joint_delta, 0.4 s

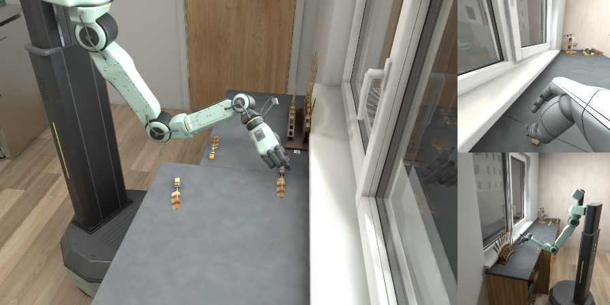R joints -26 23 96 -37 -77 90, 745 192 808, 56 28 -78, 54 -84 8, 15, tips 19 32 149, 20 80 150, 7 52 89, -13 48 80. Torso joints 484. Base. Camera 1212 -868 1643, -46 68 -57, 83 56 1

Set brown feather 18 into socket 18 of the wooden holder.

R576498550702527136501t500499500i500501500m500500499r500500500 B500500500
